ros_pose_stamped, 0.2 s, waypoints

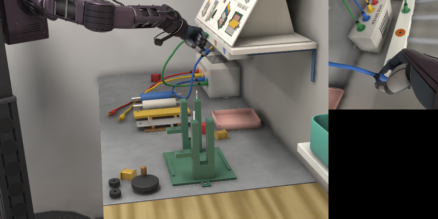R 510 -466 1036, 38 -58 -72, 81 59 -5, 6, tips 11 27 104, 14 51 106, 5 38 53, -9 36 47, -19 35 43. Base. Camera -582 -1791 1447, 53 78 -34, 81 -58 -5
pose: {position: {x: 0.5100, y: -0.4660, z: 1.0357}, orientation: {x: 0.414, y: 0.830, z: -0.189, w: 0.323}}
gripper: {position: 0.0055}
thumb: {thumb_x: 0.0112, thumb_y: 0.0266, thumb_z: 0.1042}
index: {index_x: 0.0137, index_y: 0.0515, index_z: 0.1060}
middle: {middle_x: 0.0054, middle_y: 0.0380, middle_z: 0.0529}
ring: {ring_x: -0.0086, ring_y: 0.0361, ring_z: 0.0471}
little: {little_x: -0.0186, little_y: 0.0351, little_z: 0.0432}
base: {forward: 0.0000, left: 0.0000, turn_left: 0.000}

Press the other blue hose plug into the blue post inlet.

pose: {position: {x: 0.5162, y: -0.4404, z: 1.0371}, orientation: {x: 0.340, y: 0.872, z: -0.171, w: 0.310}}
gripper: {position: 0.0000}
thumb: {thumb_x: 0.0162, thumb_y: 0.0372, thumb_z: 0.1013}
index: {index_x: 0.0146, index_y: 0.0406, index_z: 0.1025}
middle: {middle_x: 0.0054, middle_y: 0.0380, middle_z: 0.0528}
ring: {ring_x: -0.0087, ring_y: 0.0363, ring_z: 0.0468}
little: {little_x: -0.0182, little_y: 0.0346, little_z: 0.0438}
base: {forward: 0.0002, left: -0.0001, turn_left: 0.000}
